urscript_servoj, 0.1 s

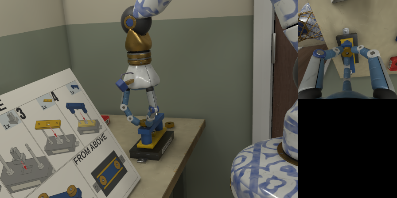R joints 25 21 17 113 -8 47 35, 462 -75 101, 0 1 -100, 77 -64 -1, 24, tips 0 -20 145, 17 9 145, -18 9 145. Torso joints 505. Base. Camera 153 714 408, 33 -90 -29, -94 -33 -7
servoj([0.4360, 0.3692, 0.2928, 1.9753, -0.1342, 0.8217, 0.6194])
rq_move(213)
set_thumb([0.000, -0.020, 0.145])
set_index([0.017, 0.009, 0.145])
set_middle([-0.018, 0.009, 0.145])
set_torso([0.505])
set_base([0.000, 0.000, 0.0000])

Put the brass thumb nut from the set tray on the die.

servoj([0.3413, 0.3620, 0.1792, 1.9777, -0.0758, 0.8116, 1.0665])
rq_move(239)
set_thumb([0.000, -0.006, 0.139])
set_index([0.000, -0.002, 0.136])
set_middle([-0.002, 0.000, 0.137])
